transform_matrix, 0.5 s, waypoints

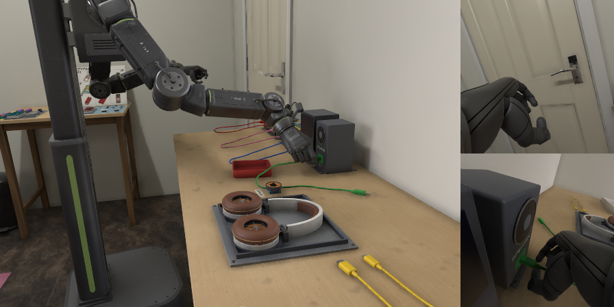R 552 -520 28, 46 -8 -88, -17 -99 0, 5, tips 12 27 89, 15 52 92, 6 38 53, -9 36 47, -18 35 43. L 478 265 207, 62 -24 -74, -76 -42 -50, 12, tips 14 -22 91, 14 -56 92, 6 -36 62, -8 -34 55, -18 -32 50. Base. Camera 14 -1315 343, 33 90 -29, 93 -35 -4
right matrix: 0.870 -0.168 0.464 0.552 -0.148 -0.986 -0.080 -0.520 0.471 0.001 -0.882 0.028; gripper: 0.005; thumb: 0.012 0.027 0.089; index: 0.015 0.052 0.092; middle: 0.006 0.038 0.053; ring: -0.009 0.036 0.047; little: -0.018 0.035 0.043
left matrix: 0.192 -0.757 0.624 0.478 -0.877 -0.417 -0.236 0.265 0.440 -0.502 -0.745 0.207; gripper: 0.012; thumb: 0.014 -0.022 0.091; index: 0.014 -0.056 0.092; middle: 0.006 -0.036 0.062; ring: -0.008 -0.034 0.055; little: -0.018 -0.032 0.050
base: 0.000 0.000 0.000

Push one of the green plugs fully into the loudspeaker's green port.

right matrix: 0.880 -0.168 0.443 0.545 -0.150 -0.986 -0.075 -0.518 0.450 0.000 -0.893 0.028; gripper: 0.004; thumb: 0.014 0.027 0.090; middle: 0.006 0.037 0.062; ring: -0.009 0.035 0.054; little: -0.018 0.033 0.048
left matrix: 0.192 -0.758 0.624 0.478 -0.877 -0.418 -0.237 0.265 0.441 -0.501 -0.745 0.207; thumb: 0.014 -0.023 0.091; index: 0.015 -0.057 0.092; middle: 0.006 -0.037 0.062; little: -0.018 -0.033 0.050
